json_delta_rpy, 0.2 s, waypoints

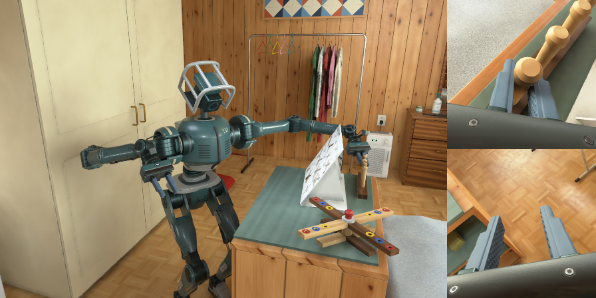R 415 -378 1024, 81 7 -58, 8 -100 0, 41. L 500 638 937, 75 -33 -57, -41 -91 0, 15. Base. Camera 1447 -823 1544, -79 52 -31, 55 83 -1

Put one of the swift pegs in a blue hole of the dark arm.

{"right": {"position": {"x": -0.1, "y": -0.2, "z": 0.0}}, "left": {"position": {"x": -1.8, "y": 1.4, "z": 19.0}, "grip": 0.00}, "base": {"forward": 0.0, "left": -0.2, "turn_left": 0.0}}
